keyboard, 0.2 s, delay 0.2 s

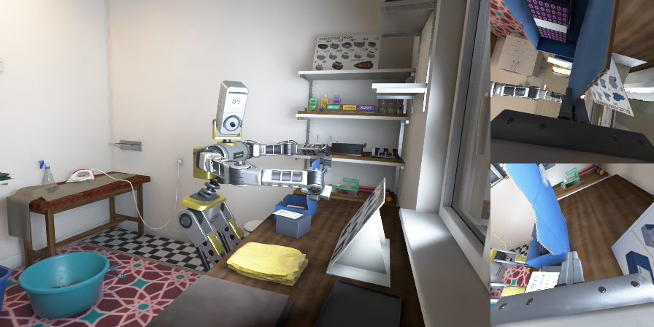R 317 339 1291, 26 52 81, 91 15 -38, 0. L 381 286 1574, -34 47 -82, 92 0 -38, 3. Base. Camera 507, 0 16 99, 100 -3 0

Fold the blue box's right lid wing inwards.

L> d12 f1 s5 i2 j5 x2
